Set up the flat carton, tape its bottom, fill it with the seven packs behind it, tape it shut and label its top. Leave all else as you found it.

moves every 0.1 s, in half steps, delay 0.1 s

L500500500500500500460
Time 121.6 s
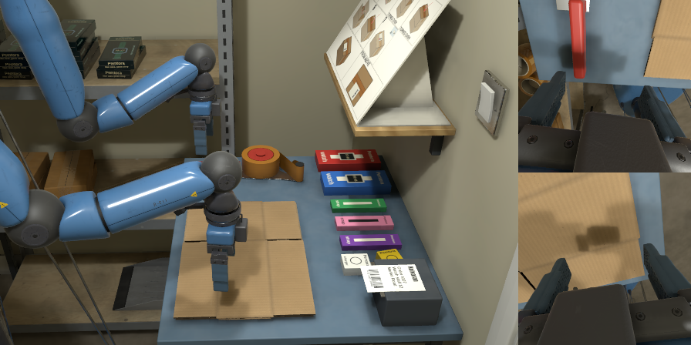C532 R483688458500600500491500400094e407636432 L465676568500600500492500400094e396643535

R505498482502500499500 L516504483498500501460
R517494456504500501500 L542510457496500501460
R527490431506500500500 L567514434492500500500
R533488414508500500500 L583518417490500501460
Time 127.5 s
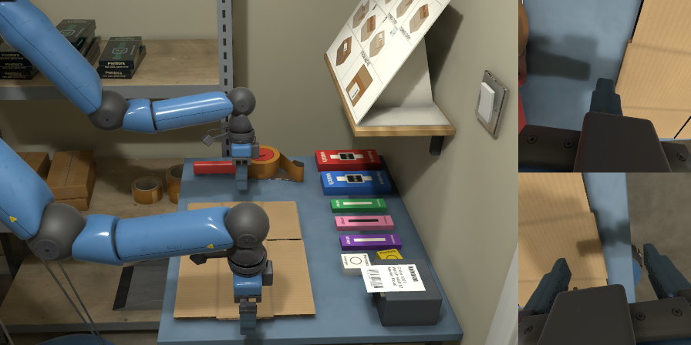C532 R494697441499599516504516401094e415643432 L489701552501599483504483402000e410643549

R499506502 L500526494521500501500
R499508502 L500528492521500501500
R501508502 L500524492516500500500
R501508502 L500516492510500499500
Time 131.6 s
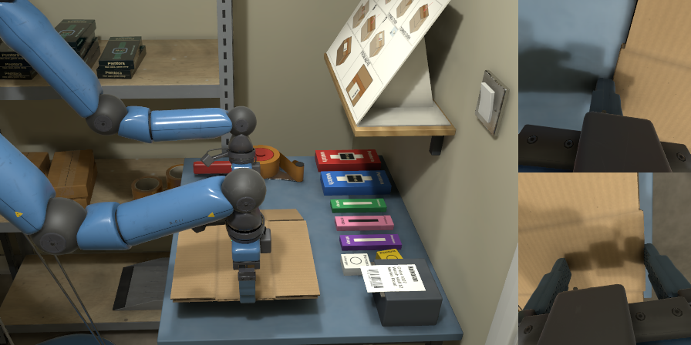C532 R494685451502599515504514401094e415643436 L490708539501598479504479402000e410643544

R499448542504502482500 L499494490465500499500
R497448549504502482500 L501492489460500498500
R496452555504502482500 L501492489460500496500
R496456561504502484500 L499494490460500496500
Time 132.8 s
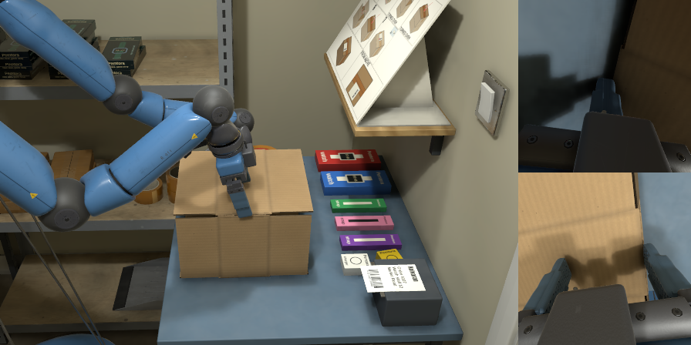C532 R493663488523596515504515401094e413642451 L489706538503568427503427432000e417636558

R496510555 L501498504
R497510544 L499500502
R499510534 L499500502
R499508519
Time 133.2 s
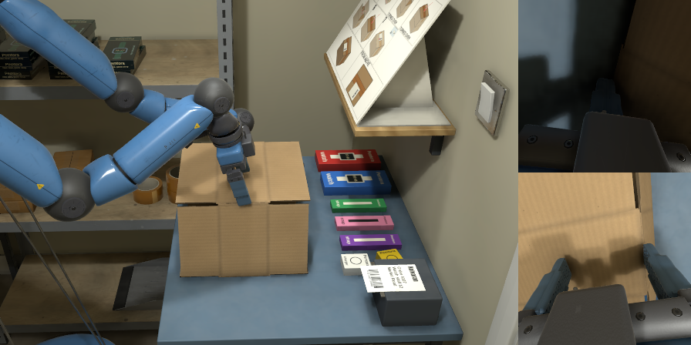C532 R492664498523596515504515401094e414641456 L489706538503567426503426433000e418635559

L501498502
hold
R500504500
R501506502 L498498501
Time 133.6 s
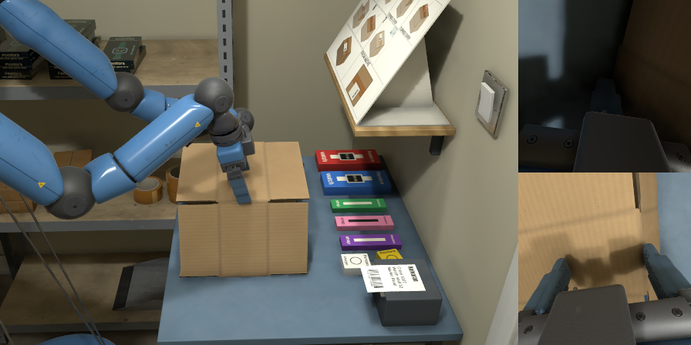C532 R492664500523596516504515401094e414640457 L490706539503567426503426433000e418635559

R499512513 L491492505
R499518521 L484484511
R500518515 L476482527505498495500
L470486541511494487500
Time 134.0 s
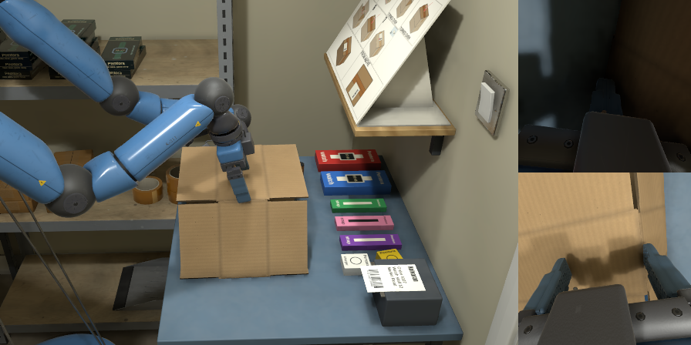C532 R492666503523596516504515401093e413640458 L487703541504567426502426433000e415638559

L460490544515492479500
L451494540520490476500
L445500534524488473500
L441504528526488472500
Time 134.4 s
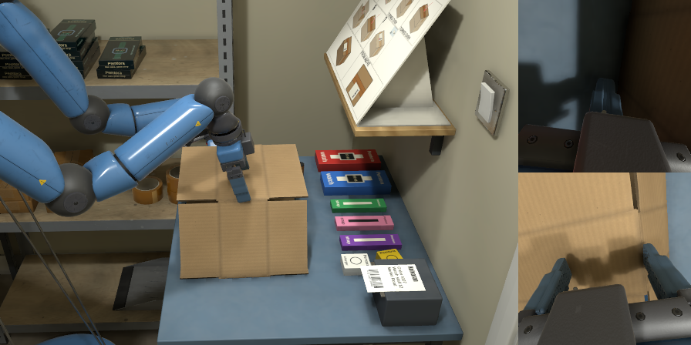C532 R492666504523596516504515401093e413640459 L477701551521575437496436423000e396649556

L439504521528488472500
L442504514529486469500
L445502503531484471500
R500510500 L450498491532484473500
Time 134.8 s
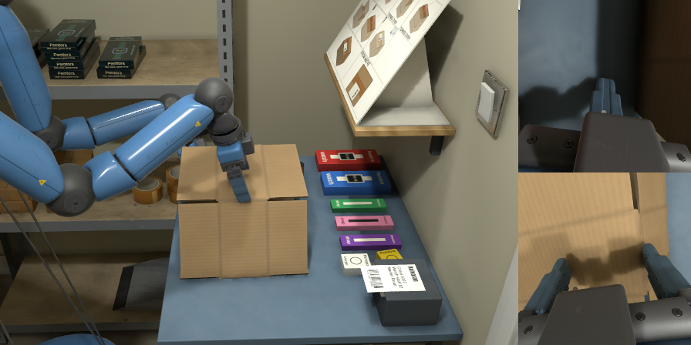C532 R492666504523596516504515401093e413640458 L464702555544579457493456411000e371656545

R499514511 L457494480534484472500
R500520525 L462490473534484474500
R500526531 L465484470534486474500
R500526529 L469482469534488472500
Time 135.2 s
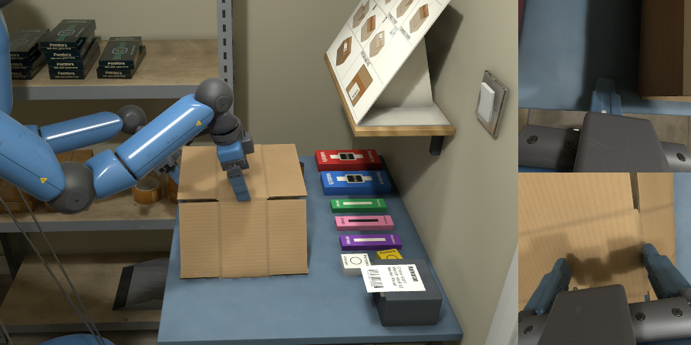C532 R491668508523596516504515401093e413639460 L454700550563576484498482402000e345655534

R500518516 L476478465531490471500
R502512506 L482476463528494472500
R500514508 L491474465523498471500
R500520516 L495476466521502471500
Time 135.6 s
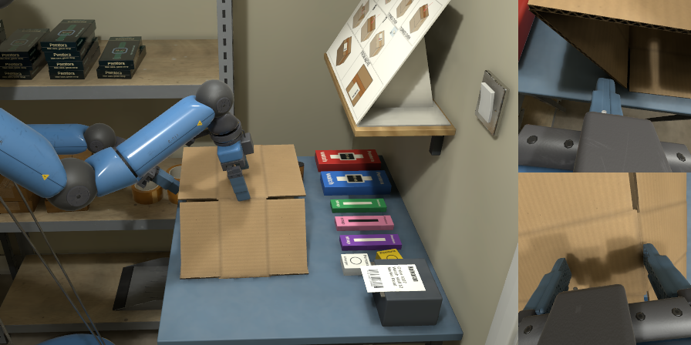C532 R491670512523596516504515401093e413639462 L449695543578562505502505400000e325649540

R500518516 L497476468521504471500
R500512508 L500474469519506472500
R501502496 L502474468517506471500
R501492481 L502474468516506469500
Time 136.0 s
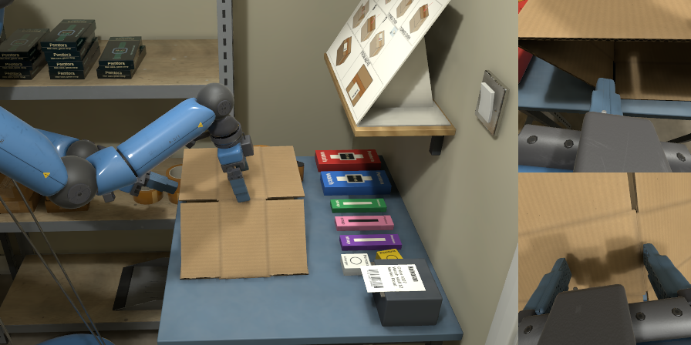C532 R491673514523596516504515401094e413638463 L449690535590543510501519402000e321647552

R502480470 L502474468518508468500
R503472456 L500474469518508466500
R503468441 L500474469515508463500
R502472431 L498476471513508465500
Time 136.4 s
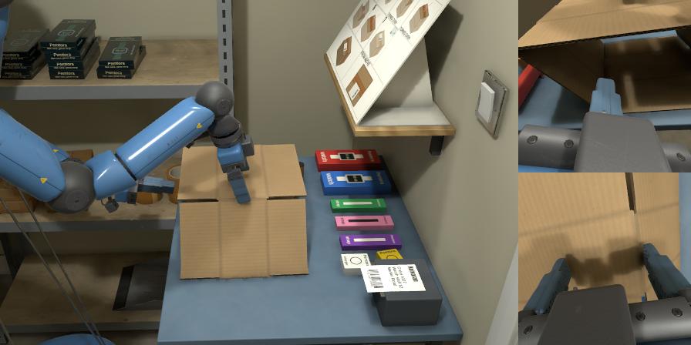C532 R492668506523596516504516401094e413640460 L449684528598518508502532405000e325647561

R502476425 L498482476511506472500
R503484420 L498490484506504484500
R505492420
R504500424 L500498500
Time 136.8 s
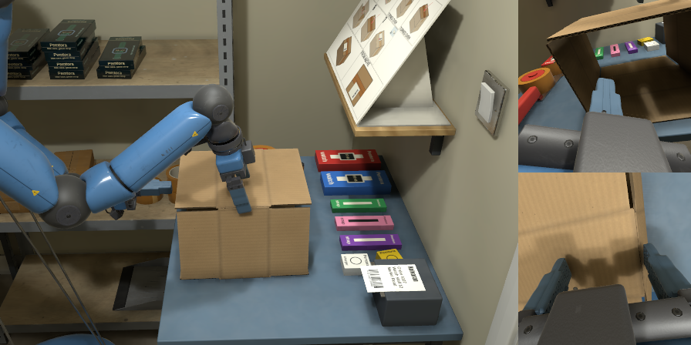C532 R492664489523596516504516401094e412642453 L448681524600501504504537407000e330648563

R502502431
R503502441499500498500
R501498452500502494500
R500476463499504482500
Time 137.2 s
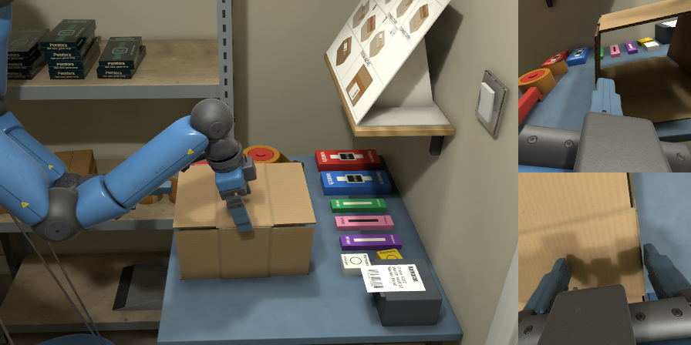C532 R493664475524596517504516401094e411645446 L448681524600501504504537407000e330648563

R496456470500506471500
R482462478500508469500
R464478481498510471500
R450486483500512469500
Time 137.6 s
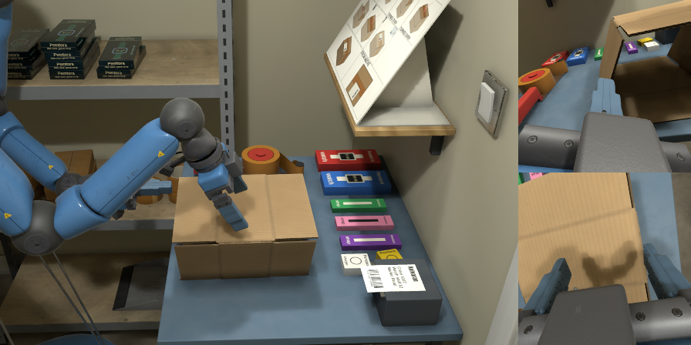C532 R490657468544589515502515401094e403649443 L448681524600501504504537407000e330648563

R441490481501514465500
R433494481502516460500
R428498480504516460500
R426502481504516460500
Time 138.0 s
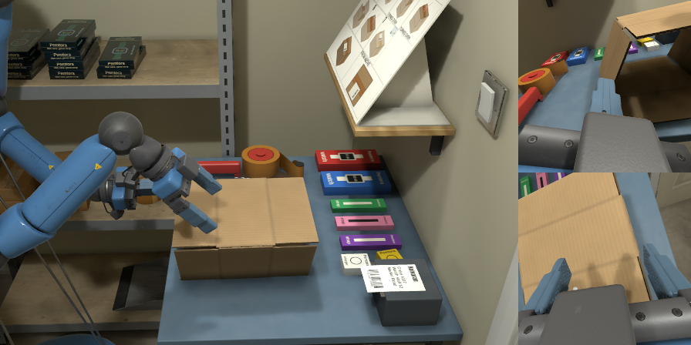C532 R477655464568573509496517401094e378656437 L448681524600501504504537407000e330648563

R426506481504516460500
R432512485506512459500
R435520491508510461500
R441532497509506464500
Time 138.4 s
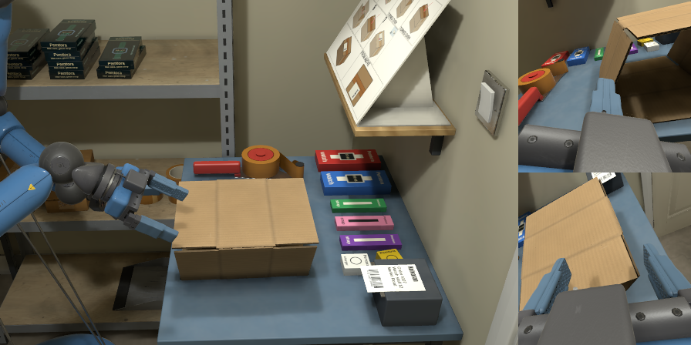C532 R461657460587549503491522403094e348654422 L448681524600500504504537407000e330648563

R451544503509502464500
R465554507510500466500
R478560510508500469500
R490562509509502471500
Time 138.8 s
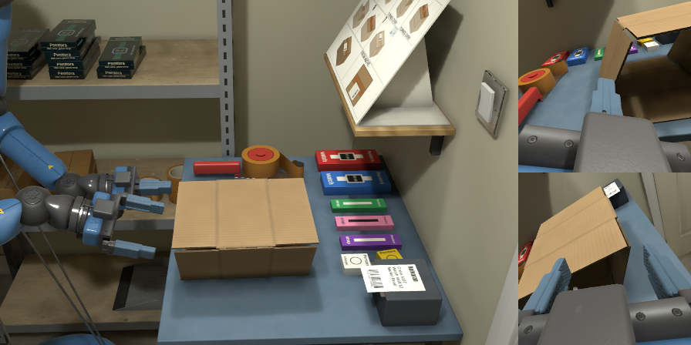C532 R451667461597524504496531405094e337647405 L448681524600501504504537407000e330648563

R498560509509500471500
R502554508508500475500
R502544506507500479500
R503524503505500488500
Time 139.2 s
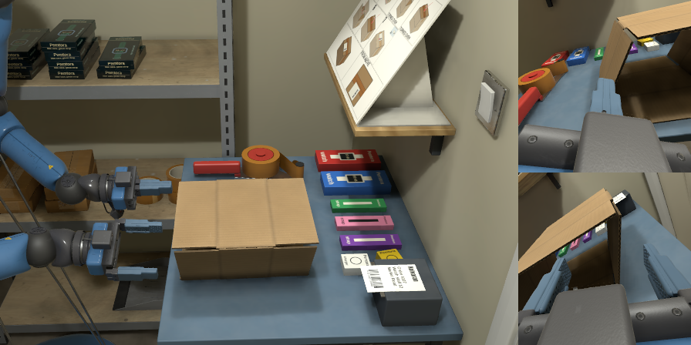C532 R451680463600504504502536407094e341648404 L448681524600501504504537407000e330648563

hold
hold
R500500500500500500500
hold
R500498500
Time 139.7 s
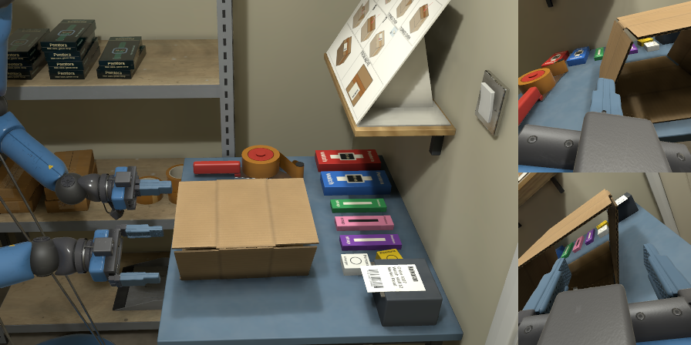C532 R451682463600500504504537407094e343650406 L448681524600501504504537407000e330648563

R499498498500500500460 L502500499500500500540
R507502494500500500460 L506502492499498498540
R513504488500500500460 L511504487499498498540
R519504487 L514506484500496500540
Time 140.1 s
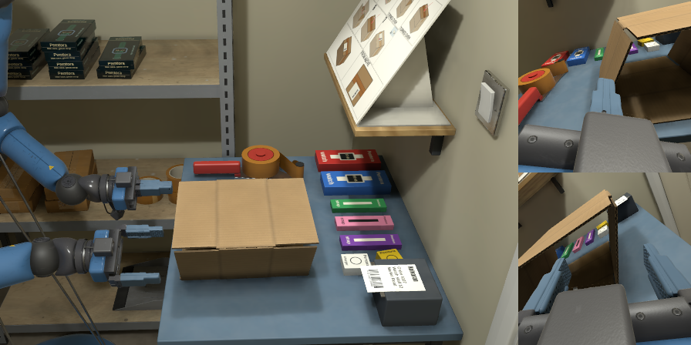C532 R451682463600500504504537407094e343650407 L449681523600500505505537407000e331649563

R521504486 L519506485502496499540
R532504489500498500466 L530504488
R546502494 L544504492500498500500
R553500498 L554502500
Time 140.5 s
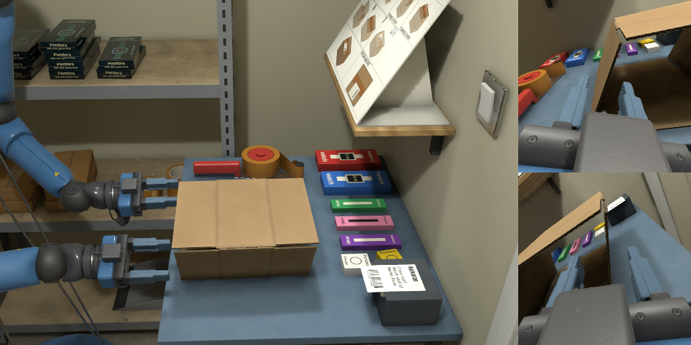C532 R457683460600500505505537407050e340650412 L453682520600499507507538408044e336651560

R556502501 L559500503
R556500501 L555498504
R548500501 L547498504
R527500501 L528500503
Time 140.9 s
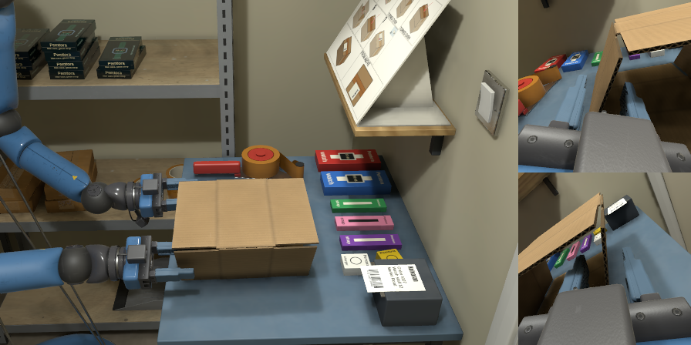C532 R469683460600500505505537407045e345653421 L466683520600499508508538408044e342654552

hold
hold
hold
hold
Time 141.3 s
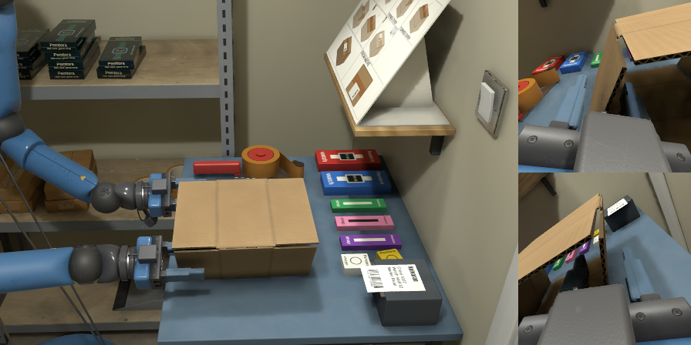C532 R473683460600500505505537407045e348654423 L469683520600499508508538408044e344655550

hold
R500500500500500500460 L500498500500500500460
R501498502500500500460 L500498500500500500460
R499498502500500500460 L500500500500500500460
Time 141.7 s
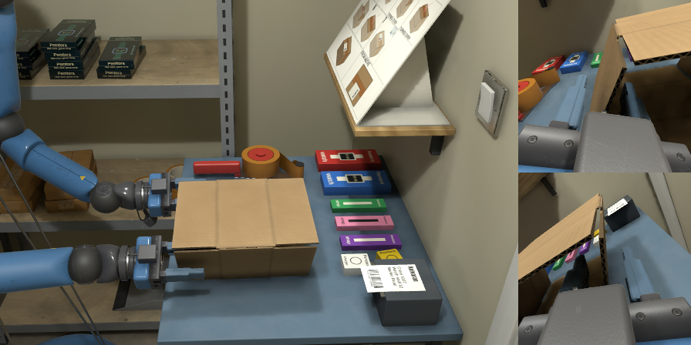C532 R473683460600500505505537407045e348654423 L469683521600499508508538408044e344655550

hold
L500500500500500500465
R500500500500500500470
hold
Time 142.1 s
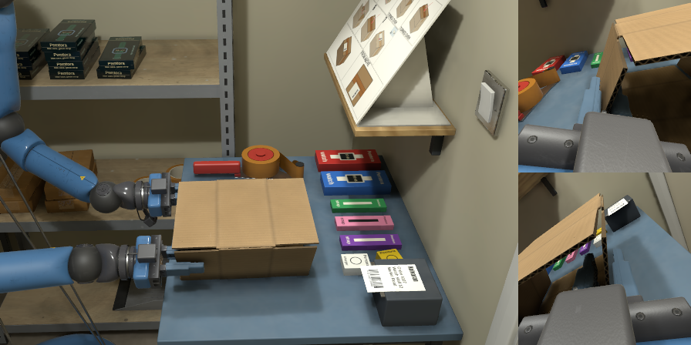C532 R473683460600500505505538407015e348654423 L469683521600499508508538408010e344655550

hold
R502502499 L500504500
R501502502 L501502502
R502500506 L500500506
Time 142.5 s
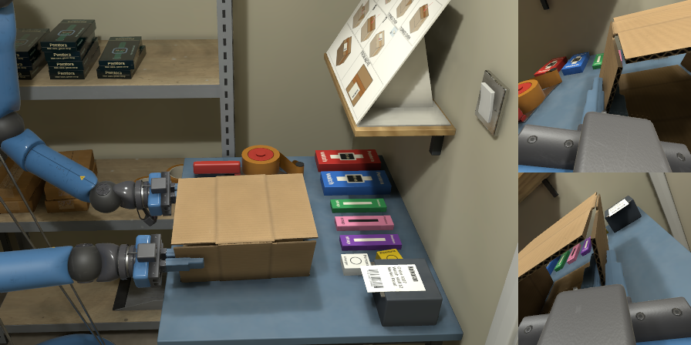C532 R473682460600500505505538408007e348654423 L469682521600499509508538408007e344655550

R501498510 L500498508
R501496510 L501498510
R501496510 L498498509
R500496508 L498496507
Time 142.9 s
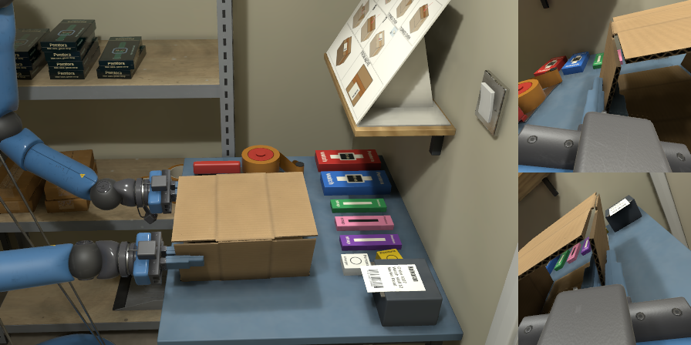C532 R473682462600500505504538407007e348654422 L469682522600499508507538408007e343654549

hold
R501498502500500500500 L500498500
R500498500
hold
